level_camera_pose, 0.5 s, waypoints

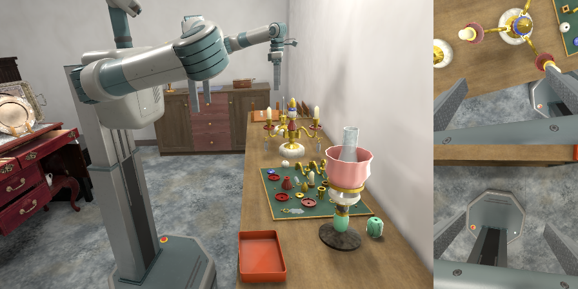R -73 209 935, 0 100 0, -27 0 -96, 128. L 291 236 1339, 0 100 0, -26 0 -96, 128. Base. Camera 594, -3 37 93, 100 9 0
R482552484500600500473500404128 L573559585500600500474500404128 B500500500

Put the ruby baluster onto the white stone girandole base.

B513498435
